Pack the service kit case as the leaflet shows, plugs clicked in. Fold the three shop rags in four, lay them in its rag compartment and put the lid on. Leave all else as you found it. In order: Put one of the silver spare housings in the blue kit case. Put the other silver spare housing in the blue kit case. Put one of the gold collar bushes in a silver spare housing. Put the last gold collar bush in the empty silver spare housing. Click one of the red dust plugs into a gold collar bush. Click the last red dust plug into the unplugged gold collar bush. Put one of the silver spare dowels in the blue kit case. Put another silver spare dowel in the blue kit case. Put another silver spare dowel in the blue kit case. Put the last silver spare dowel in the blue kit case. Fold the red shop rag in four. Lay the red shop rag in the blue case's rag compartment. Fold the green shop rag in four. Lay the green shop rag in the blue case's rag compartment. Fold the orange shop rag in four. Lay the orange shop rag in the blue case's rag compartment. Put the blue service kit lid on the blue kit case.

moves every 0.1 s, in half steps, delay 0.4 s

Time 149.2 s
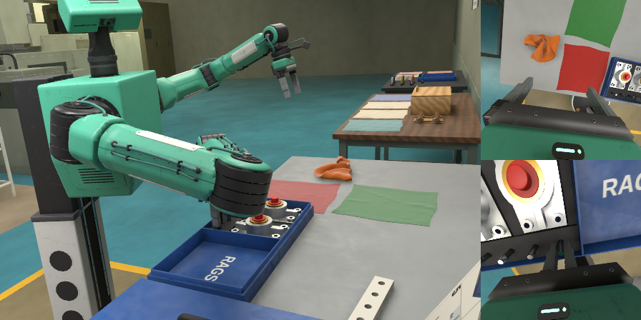C516 R477619524498600501455500410023e496560433 L546549631524596489459500409110e466531691

R502452498500500498500e506466502
R504454498500498498504e506460502
R514458498500488498500e504464496
R524462495500480498506e500472494
R530466495500474500500
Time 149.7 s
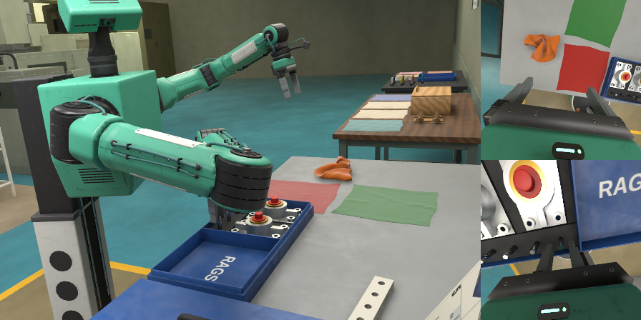C516 R477614524499600501455500410030e497557433 L546549631524597489459500409110e466531691

R530470495500474500500
R518482495500484500500
hold
hold
R498500498
